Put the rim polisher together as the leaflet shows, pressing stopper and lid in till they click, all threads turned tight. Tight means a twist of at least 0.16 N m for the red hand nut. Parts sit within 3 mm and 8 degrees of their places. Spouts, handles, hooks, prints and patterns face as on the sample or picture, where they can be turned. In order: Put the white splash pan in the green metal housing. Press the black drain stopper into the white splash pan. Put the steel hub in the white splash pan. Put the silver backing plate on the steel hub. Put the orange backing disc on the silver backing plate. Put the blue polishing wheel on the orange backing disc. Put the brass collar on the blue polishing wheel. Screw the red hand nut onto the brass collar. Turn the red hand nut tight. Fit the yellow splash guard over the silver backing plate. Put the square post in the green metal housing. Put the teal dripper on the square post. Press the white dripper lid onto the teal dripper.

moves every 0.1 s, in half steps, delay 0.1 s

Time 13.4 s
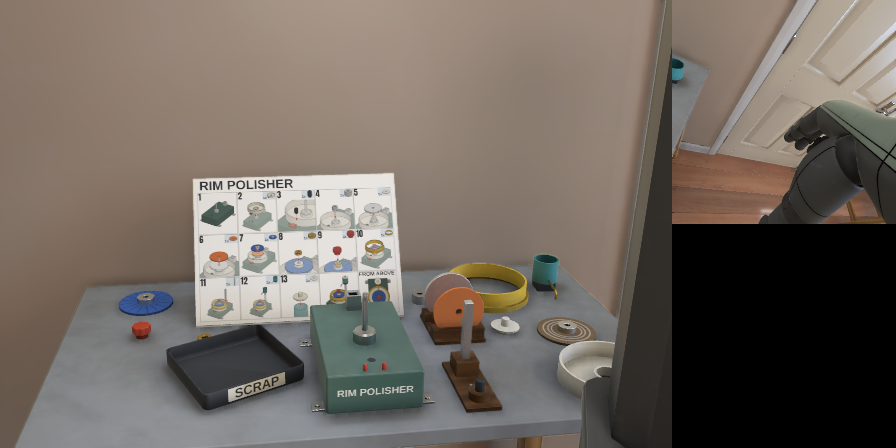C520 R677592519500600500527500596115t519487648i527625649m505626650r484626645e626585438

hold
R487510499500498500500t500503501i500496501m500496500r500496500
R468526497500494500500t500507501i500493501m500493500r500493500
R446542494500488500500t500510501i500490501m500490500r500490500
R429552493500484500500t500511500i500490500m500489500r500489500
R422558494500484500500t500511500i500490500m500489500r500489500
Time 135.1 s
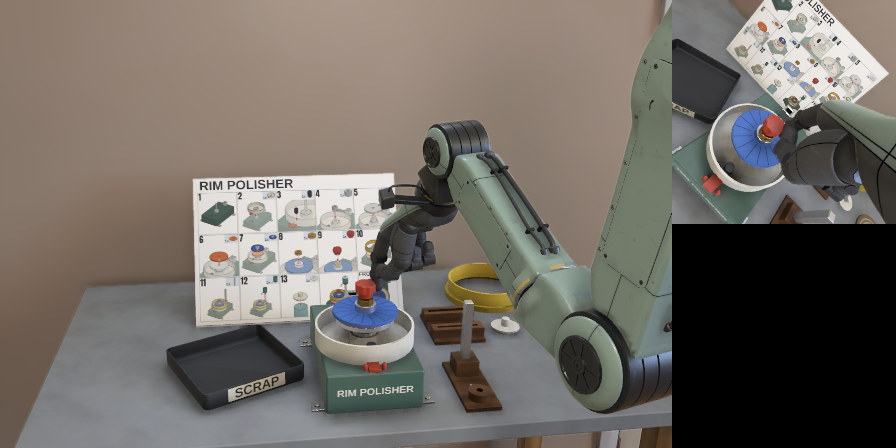C520 R526622504505599489464512593000t541593613i540628646m507548577r486545571e570596412

R482474512i516509492
R499458508i494500501
R509452504i484494506
R507466503i482492507
R499486502i489493505
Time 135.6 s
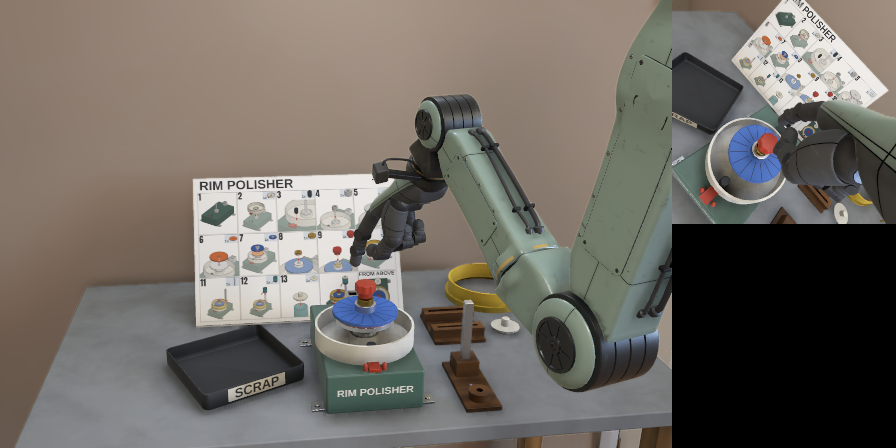C520 R523613506505599488459513590000t541593613i547637642m507548577r486545571e567595419

Ri493496502
hold
R499500497
Rt500496505i499500500m500500502
Rt498476524i496498502m500499521r500497509
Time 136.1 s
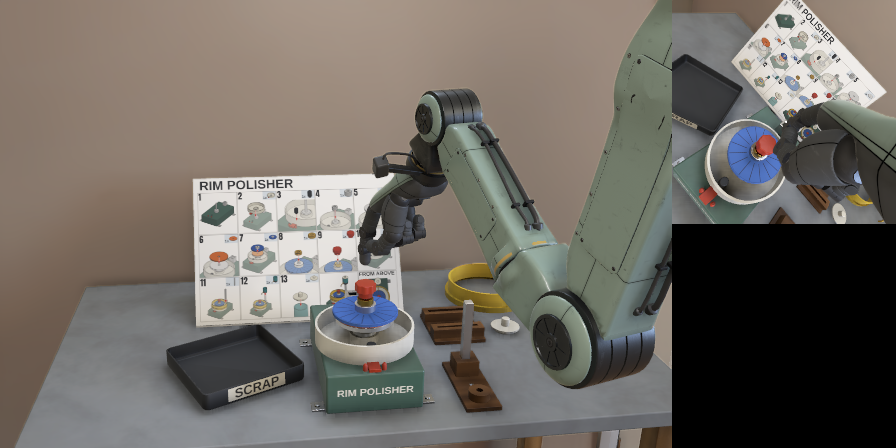C520 R523613506506599488459514590000t541593613i537631645m507548577r486545571e567595420

Rt491443537i493496503m499519554r499503541
Rt483413531i492493504m499552567r498536568
Rt484425515i494495502m498575550r497579563
Rt486446499m499561521r498580533
Rt492473494r499542508
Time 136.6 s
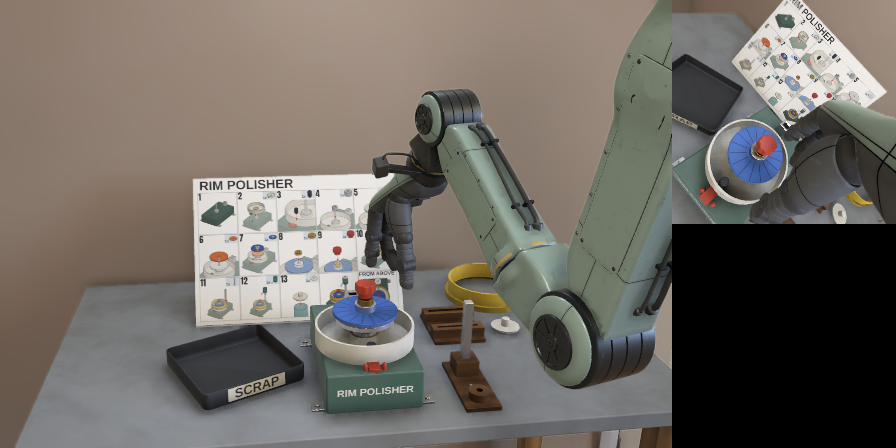C520 R523613506506599488459514590090t525506652i528624649m505605650r484594646e567595420

Rt496487496m500512499r500518498
Rt498499499i500502499m500501499r500503499
R497502503502496501500t500506501i500499500m500496500r500500498
R493504506502488501500t500510501i500496499m500491500r500493499
R491506507502478501500t500511501i500494499m500490500r500490500
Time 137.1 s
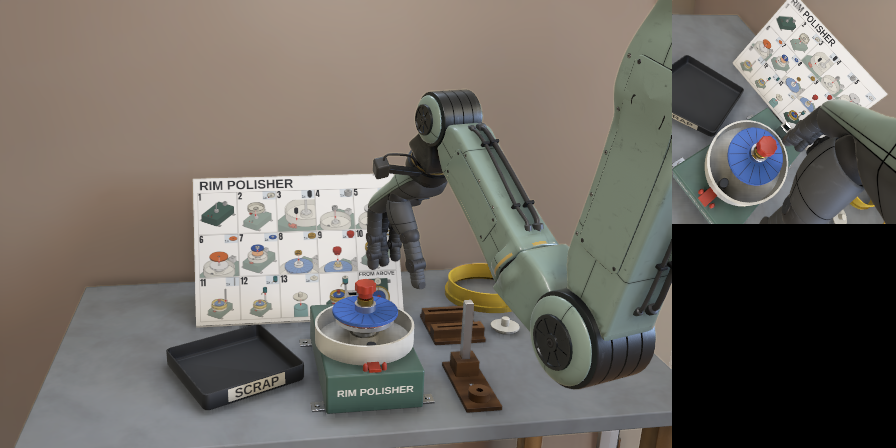C520 R522613507506599488456513589108t519492648i527617651m505621650r484622645e567595420

R485508509503472503500t500511500i500495498m500489500r500489500
R482508512505470504500t500511500i500494499m500489500r500489500
R484508513505468504500t500511500i500492500m500489500r500489500
R484508511505468504500t500511500i500490500m500489500r500489500
R484508511505468504500t500511500i500489500m500489500r500489500
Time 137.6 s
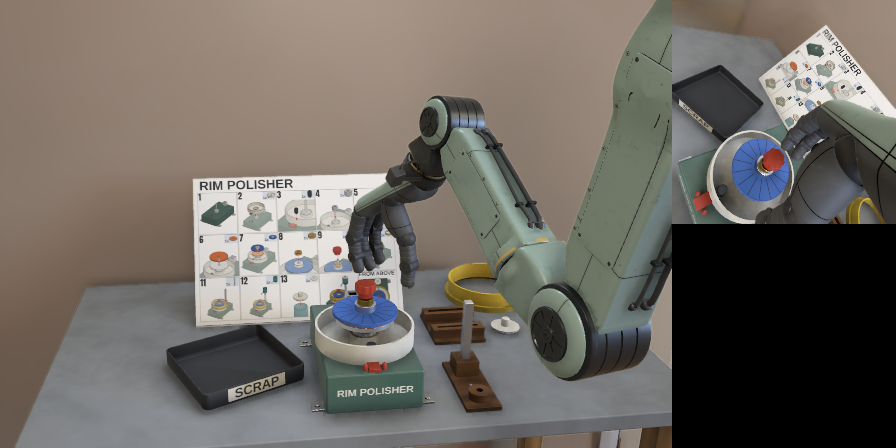C520 R518615510506600493433509574077t520509649i527607650m505604650r484605645e567594423

R484508511505468504500t500509500i500489500m500489500r500489500
R484508511503468503500t500509500i500489500m500489500r500489500
R485512509502468505500t500507500i500489500m500495500r500495500
R485514509502470505500t500502500i500495500m500495500r500495500
R490514509502470505500t500502500i500496500m500498500r500498500
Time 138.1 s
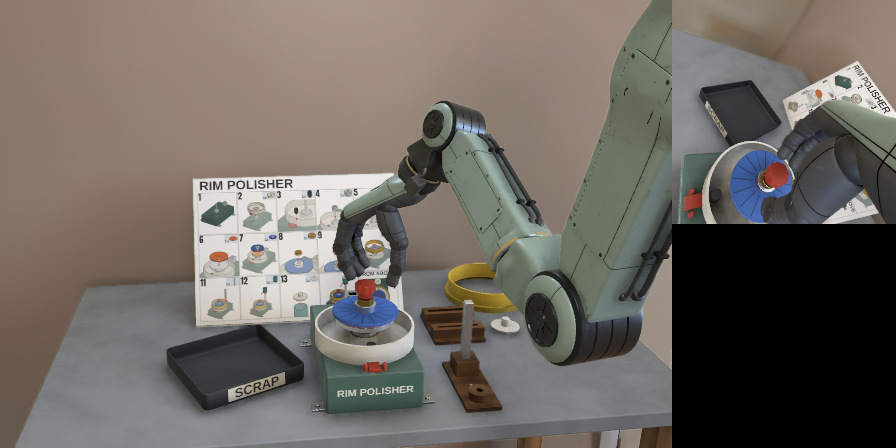C520 R513618513503600498413504549048t520523649i527590650m505590650r484590645e566593428

R493518506502468505500t500502500
R494520504502474505500t500510498i500494499m500496499
R497520503501482503500t500501500i500499500m500499500
R500514500
R501506498500498500500
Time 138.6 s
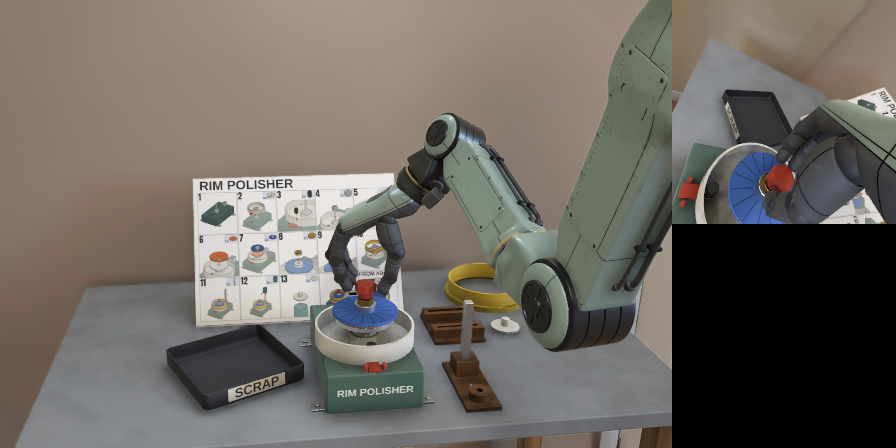C520 R511623514500600500404500528039t520528648i527586650m505586650r484589645e566591432

Rm500501500
Ri500501500
Rt500501500i500499500m500499500
Rt500504500i500496500m500496500r500496500
Rt500506500i500495500m500495500r500495500
Ri500495500m500495500r500495500
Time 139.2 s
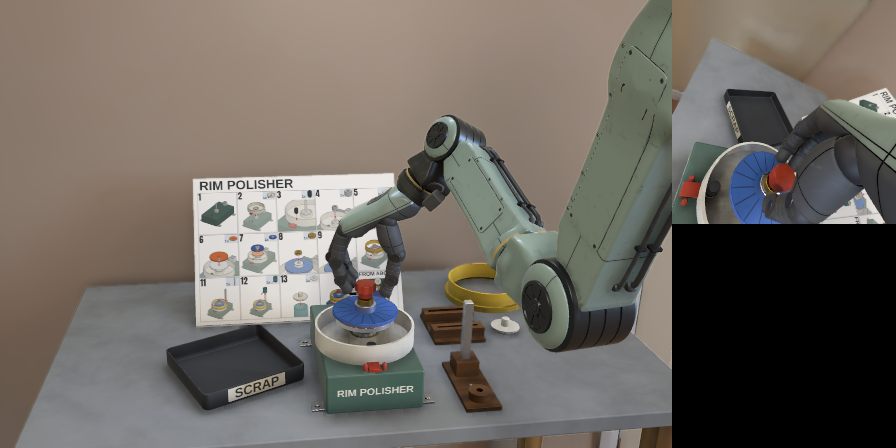C520 R512624514500600500404500528039t520527649i527585650m505585650r484587645e566591432

Rt500505500i500495500m500495500r500495500
Rt500505500i500495500m500495500r500495500
Ri500495500m500495500r500495500
Rt500505500i501500500m500499500r500495500
Rt500501500i500499500m500499500r500495500
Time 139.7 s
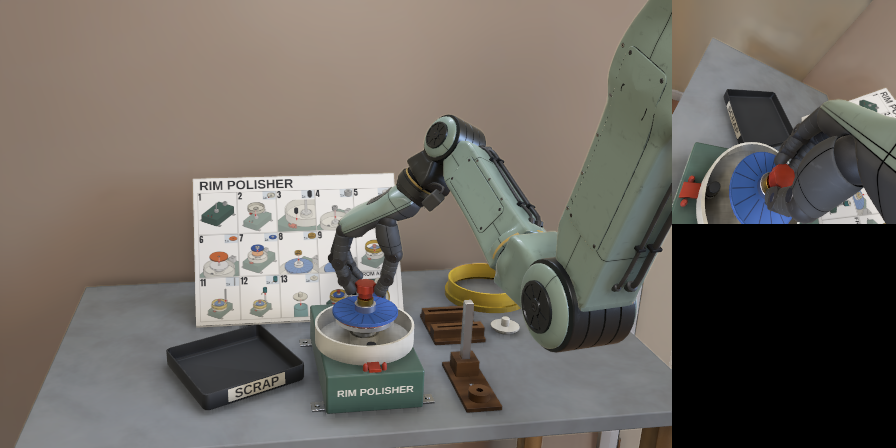C520 R511624514500600500404500528026t520534649i527579650m505579650r484579645e566591432

Rt501516495i500490497m500495498r500495500
Rt503530489i499481494m500490496
Rt504539483i499476491m501487495
Rt503534486i499478492m501488495
R499500502t502527490i499482494m501490496r500499500
Rt502525491
Rt502528490i499481494
Rt503532487i499479493m500488496
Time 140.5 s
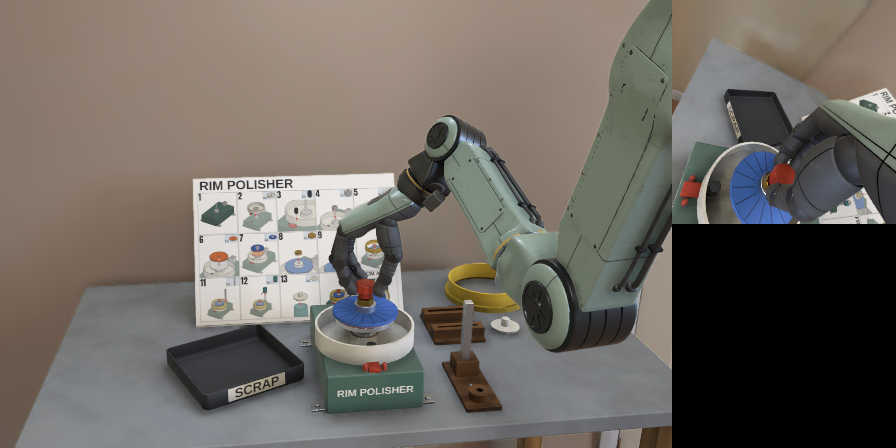C520 R512624514500600500404500528022t520537648i527578650m505578650r484572645e566591432

Rt504537484i499476491m501487495
R499500502500510500500
R499500502500524500500m501487495
R497500501500534500500
R497500501500536500500
R499500502500536500500t503533486i500478492m501488495
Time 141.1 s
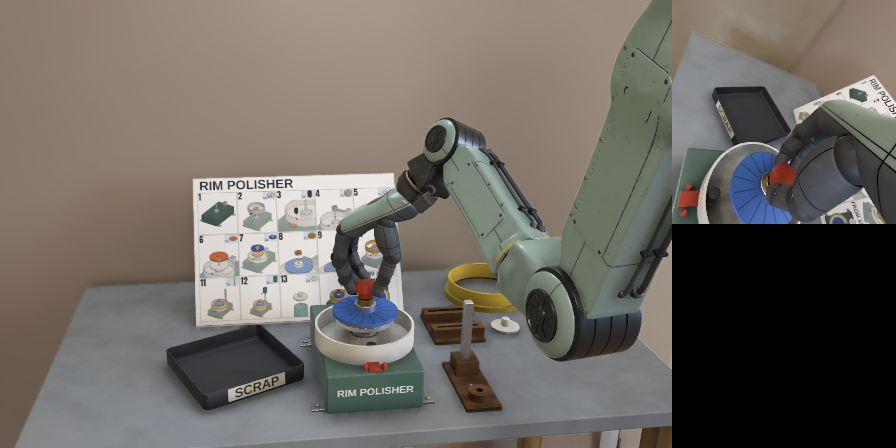C520 R511624514500600500409500542022t520537648i527578650m505578650r484572645e567592428

R499500502500536500500t504537484i500476491m501487495
R499500502502536501500
R497500501503536499500t503537484
R499500502501536498500
R499500502500536500500
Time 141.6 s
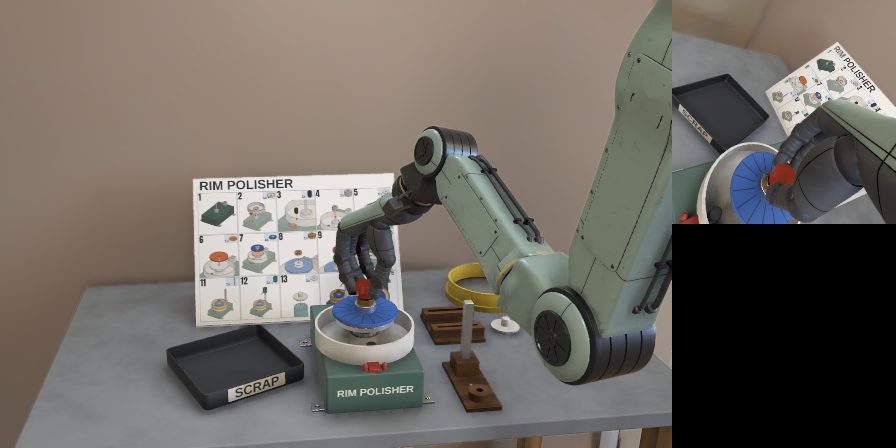C520 R511624514500600500429500571021t520538648i528578650m505578650r484572645e567594421

R499500502500526500500
hold
R501500503500502500500
hold
hold
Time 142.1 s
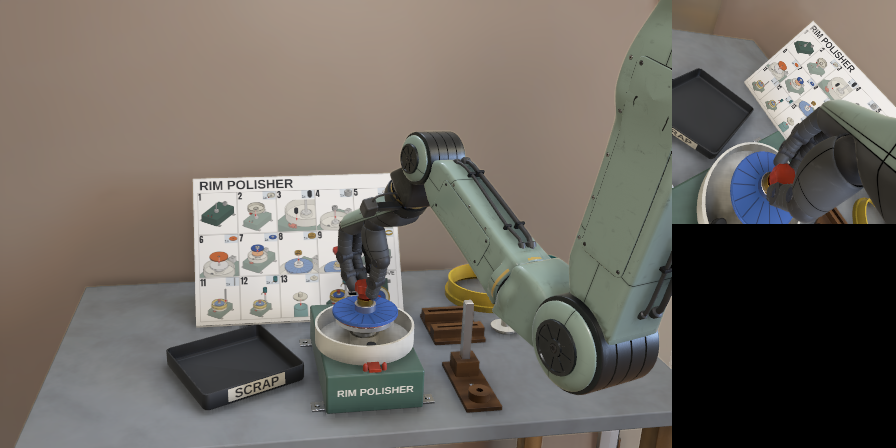C520 R511624514500600500444500583021t520537648i528578650m505578650r484572645e567595418

R499500502500508500500
R499500502500524500500
R499500502500534500500
R499500502500536500500
R499500502500536500500
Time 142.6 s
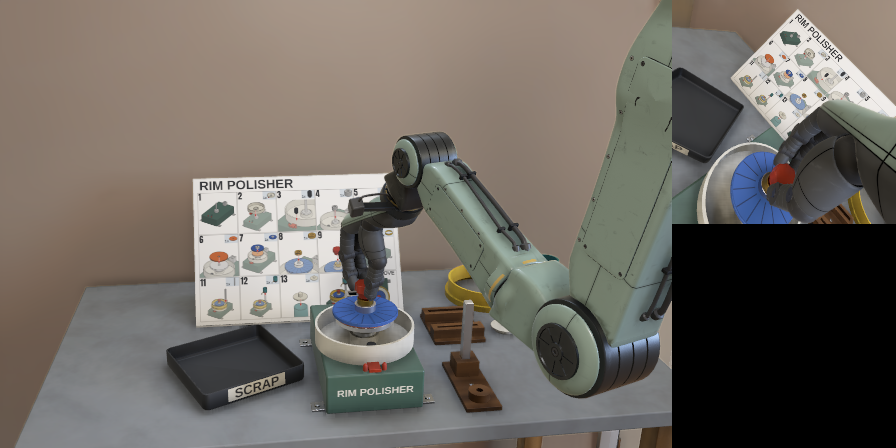C520 R511624514499600500458499591021t520537648i528577650m505578650r484572645e567595417

R499500502501536498500
R501500503499534497500
R501500503498534499500
R501500503500536500500
R502500501500536500500
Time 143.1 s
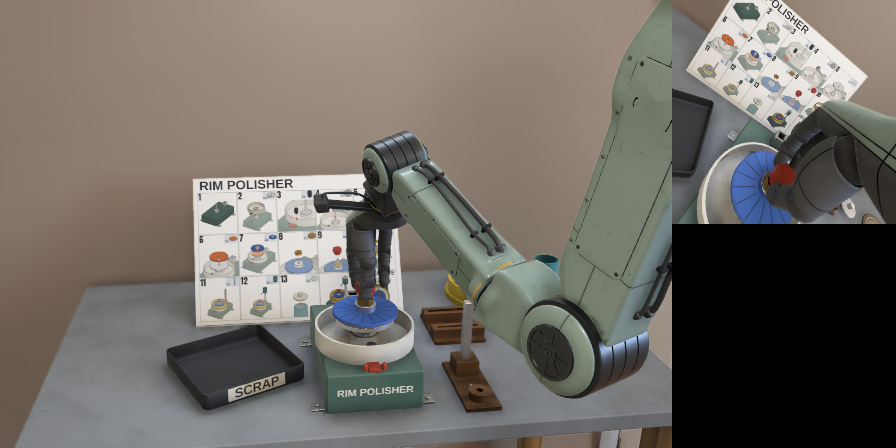C520 R510624514500600500491500600021t520537648i528577650m505578650r484572645e564595417

R502500501500526500500
hold
R502500501498502499500
hold
hold
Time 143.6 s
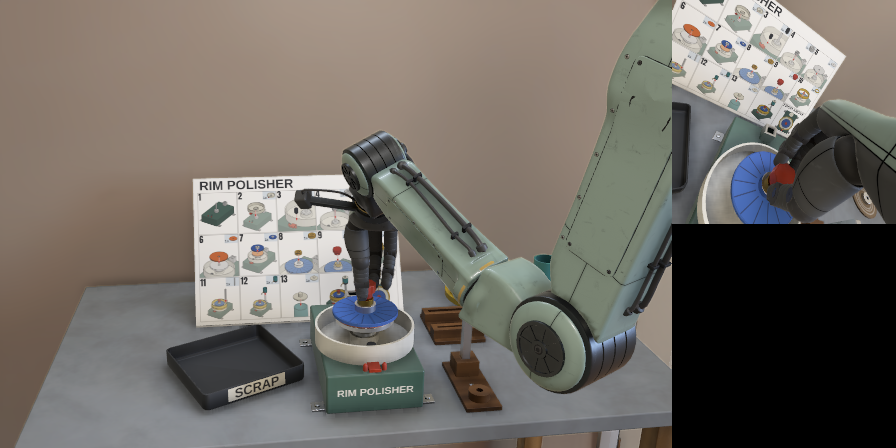C520 R510624514499600500510500599021t520538648i528577650m505578650r484572645e561594419

R502500501500510500500
R502500501500524500500
R502500501500532500500
R502500501498536499500
R502500501498536499500
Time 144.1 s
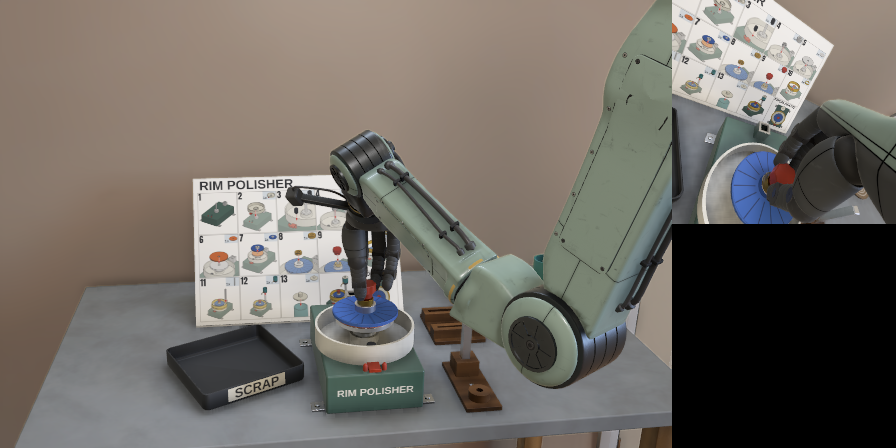C520 R510624514499600501526500597021t520538648i528578650m505578650r484572645e559593420

R502500501500536500500
R502500501500536500500
R502500501498536499500
R502500501498536499500
R502500501498536499500
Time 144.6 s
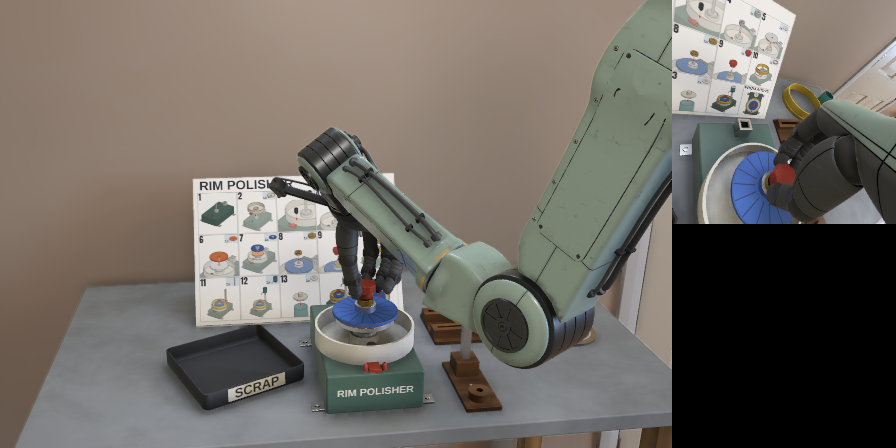C520 R510624515499600501558500582021t520537648i528577650m505578650r484572645e552591426

R503498499498526499500
hold
hold
R503500499500510500500
R503500499500518500500t505536484m501486494
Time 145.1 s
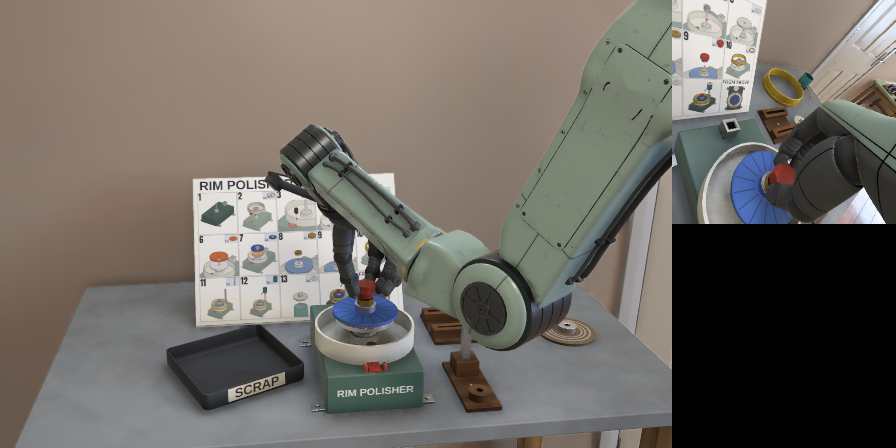C520 R510624515500600500572500569021t520538648i528578650m505578650r484572645e548588429

R503500499500522500500
R503500499498520499500
R501498498498512499500
hold
hold
